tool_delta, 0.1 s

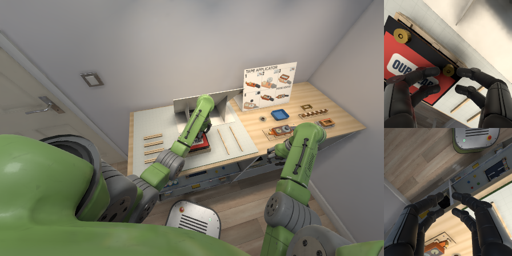R 435 653 257, 0 100 0, -94 0 34, 15, tips 19 -15 146, 18 16 147, -18 15 147, -18 -16 146. L 59 667 431, 0 100 -1, 62 1 78, 28, tips 18 22 131, 18 -22 130, -18 -21 130, -18 21 131. Base. Head 16 54. Camera 745, 0 81 58, 100 0 0

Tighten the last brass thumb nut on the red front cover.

R500500500t500500500i500499500m500500500 L502509499499500442501t500500500i500500500m500501500r500500500
